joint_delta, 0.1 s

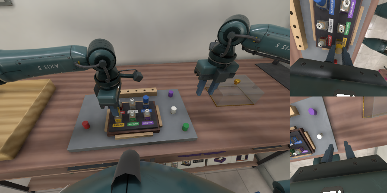R joints 97 59 -90 111 -85 94 -128, 425 -261 157, 0 0 -100, 0 -100 0, 34. L joints 92 28 -91 109 -88 89 165, 404 65 120, 1 0 -100, -100 9 -1, 21. Torso joints 345. Base. Camera 110 -8 475, 70 -7 -71, -10 -99 0

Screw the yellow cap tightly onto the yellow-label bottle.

R500499500498500500499500 L494499495498493495499479 B500500500
